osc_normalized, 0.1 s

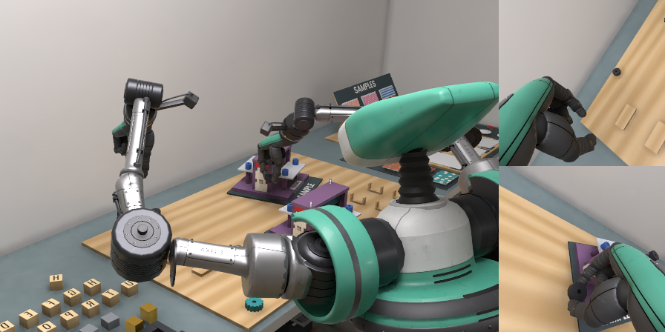R 666 -20 933, 1 0 -100, 99 14 1, 12, tips 15 26 124, 15 63 125, 7 44 64, -10 41 57, -22 41 52. L 571 360 1052, 0 0 -100, -100 9 0, 15, tips 15 -26 124, 15 -68 126, 7 -44 74, -10 -40 66, -22 -39 60. Base. Camera -663 769 1566, 82 -45 -37, -47 -88 2

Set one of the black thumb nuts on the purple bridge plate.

[-0.086, -0.091, 0.053, 0.002, 0.004, 0.016, 1.00, 0.000, 0.000, 0.000, 0.000, 0.000, 0.000, 0.000, 0.000, 0.000, 0.000, 0.000, 0.000, 0.000, 0.000, 0.000, 0.000, 0.000, 0.000, 0.000, 0.000, 0.000, 0.68, 0.000, 0.000, 0.000, 0.000, 0.000, 0.000, 0.000, 0.000, 0.000, 0.000, 0.000, 0.000, 0.000, 0.000, 0.000, 0.000, 0.000, 0.000]
